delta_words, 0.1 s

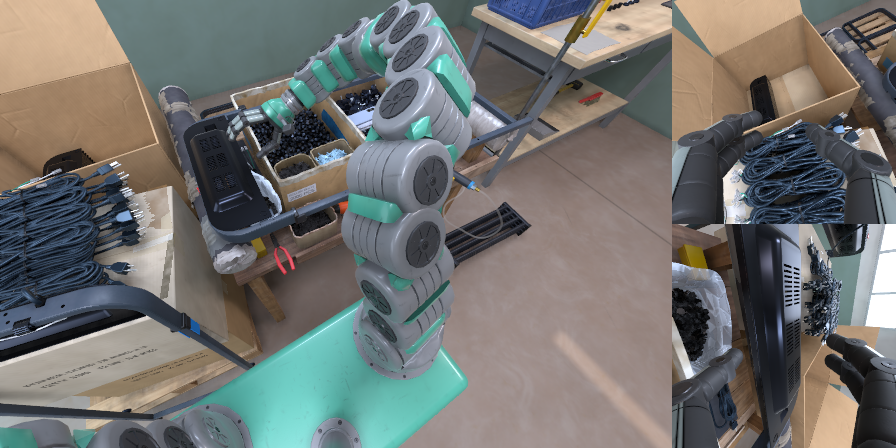R -236 492 576, -77 50 -40, -44 -87 -24, 86, tips 0 -52 145, 12 51 147, -12 51 147. L -672 283 403, -36 67 65, 93 31 19, 45, tips 0 31 146, 12 -30 146, -12 -30 147. Camera 1478, 0 84 55, 100 0 0

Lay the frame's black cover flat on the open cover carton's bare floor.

R left 5 down 5 near 3 tipaway 0 close 5t500506500i500497500m500497500 L close 1t500500500i500500500m500500500
